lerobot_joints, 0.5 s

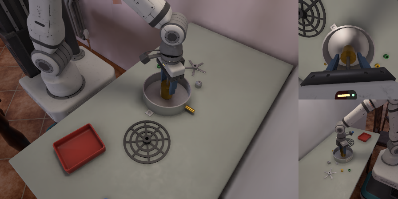R joints -28 13 115 0 51 -36, 450 208 70, 1 0 -100, -90 43 -1, 57. Torso joints 363. Camera 719 -205 604, -40 47 -79, 75 66 1
{"j1.pos": -28.3, "j2.pos": 13.1, "j3.pos": 115.4, "j4.pos": -0.5, "j5.pos": 51.2, "j6.pos": -36.1, "grip.pos": 52, "t1.pos": 363.0}

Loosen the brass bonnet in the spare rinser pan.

{"j1.pos": -28.2, "j2.pos": 13.3, "j3.pos": 115.2, "j4.pos": -0.3, "j5.pos": 51.4, "j6.pos": 26.3, "grip.pos": 52, "t1.pos": 363.0}
